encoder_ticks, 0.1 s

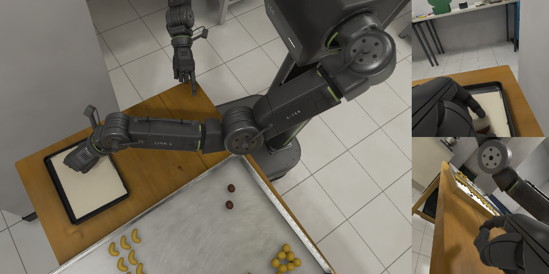R joints 52 59 -96 122 81 -8 -31, 350 -53 796, 11 42 -90, 22 87 43, 0, tips 27 65 80, 24 92 102, 4 34 54, -8 32 49, -18 32 46. L joints 49 2 -31 50 9 -51 64, 723 65 798, 21 -44 -87, -89 -46 2, 13, tips 13 -21 104, 13 -57 105, 5 -36 62, -8 -34 55, -18 -33 50. Torso joints 683. Base. Camera 581 437 1610, -24 -34 -91, -92 37 11
2645,2724,956,3441,2968,1953,1690,0,27,65,80,24,92,102,4,34,54,-8,32,49,-18,32,46,2601,2069,1699,2618,2155,1470,2780,13,13,-21,104,13,-57,105,5,-36,62,-8,-34,55,-18,-33,50,683,0,0,2048

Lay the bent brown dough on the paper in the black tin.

2645,2724,956,3441,2968,1953,1691,0,27,65,80,24,92,101,4,34,54,-9,32,49,-18,32,46,2598,2074,1700,2638,2158,1455,2777,14,13,-21,104,12,-58,105,5,-36,62,-8,-33,55,-17,-33,50,683,0,0,2048
